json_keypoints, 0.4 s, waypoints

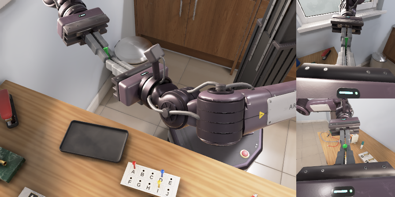R 540 187 350, -39 89 -25, 88 43 17, 4. L 529 213 343, 46 -86 -22, -88 -43 -17, 3. Camera 558 636 782, -15 -57 -81, -97 25 0
{"right": {"points": [586.4, 80.6, 379.2, 529.4, 182.1, 347.5, 550.7, 192.5, 351.7]}, "left": {"points": [473.0, 315.7, 369.2, 518.5, 207.7, 340.9, 539.0, 217.7, 345.0]}}

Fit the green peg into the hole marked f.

{"right": {"points": [586.5, 80.7, 379.2, 531.3, 183.0, 347.9, 549.0, 191.7, 351.4]}, "left": {"points": [473.3, 316.0, 369.0, 501.1, 199.3, 337.4, 557.0, 226.7, 348.4]}}
